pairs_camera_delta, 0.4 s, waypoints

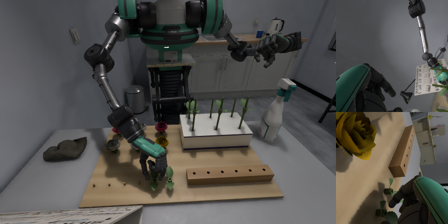R -45 208 505, 0 100 2, 100 0 -5, 14, tips 15 26 124, 15 67 125, 7 44 74, -10 40 66, -21 39 60. L 343 -182 566, -43 81 -40, 85 52 13, 10, tips 15 -29 124, 15 -65 125, 6 -43 74, -10 -40 66, -22 -39 59. Base. Camera 1272, -3 -84 -54

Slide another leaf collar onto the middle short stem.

R: position x=+1 y=+13 z=+7 rotation rx=-0.2 ry=+0.0 rz=+0.1 grip=-9 thumb thumb_x=+0 thumb_y=+6 thumb_z=+0 index index_x=+1 index_y=-7 index_z=+0 middle middle_x=+0 middle_y=-1 middle_z=+0 ring ring_x=+0 ring_y=+0 ring_z=+0 little little_x=+1 little_y=+0 little_z=-1 | L: position x=+0 y=+0 z=+0 grip=-1 thumb thumb_x=+0 thumb_y=+0 thumb_z=+0 index index_x=+0 index_y=+0 index_z=+0 middle middle_x=+0 middle_y=+0 middle_z=+0 ring ring_x=+0 ring_y=+0 ring_z=+0 little little_x=+1 little_y=+0 little_z=-1 | base forward=+0 left=+0 turn_left=+0.0
